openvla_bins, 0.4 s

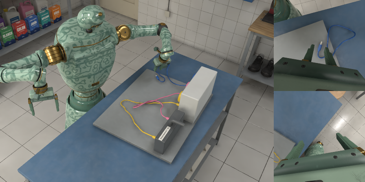R -468 101 1488, 2 87 50, -96 16 -23, 110. L 146 -153 2014, -22 46 86, 90 -25 37, 34. Base. Camera 2057, 4 -75 -65

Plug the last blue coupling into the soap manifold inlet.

128 128 128 128 128 128 255 131 127 129 126 143 139 80 128 128 128
